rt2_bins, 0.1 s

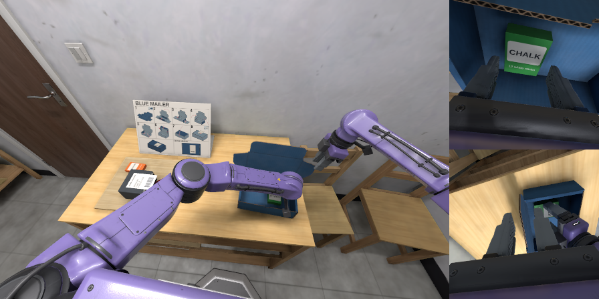R 570 -292 218, 0 14 -99, -100 3 0, 30. L 511 -164 54, 37 -1 -93, 4 100 0, 70. Base. Head 9 48. Camera 128 11 734, 66 11 -74, 16 -99 0

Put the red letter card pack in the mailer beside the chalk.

0 128 128 128 128 128 128 173 128 143 141 129 131 122 49 128 128 128 128 128
